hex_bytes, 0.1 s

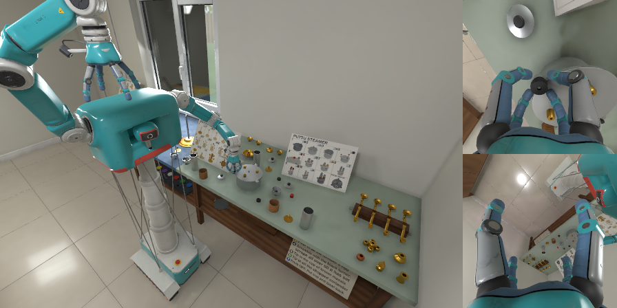R -335 184 608, 0 100 0, 61 0 79, 126, tips 0 -73 123, 72 0 123, 0 72 123, -72 0 123. L 13 860 1118, 0 100 0, 13 -1 99, 37, tips 0 25 123, 25 0 123, 0 -25 123, -25 0 123. Base. Camera 970, 0 55 84, 100 0 0

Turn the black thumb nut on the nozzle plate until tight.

8008008008008008000008008008008008008008008008008008008007FF7ED7F7800800800C268007CE7FD7B88007FE80085180583E800800800800800
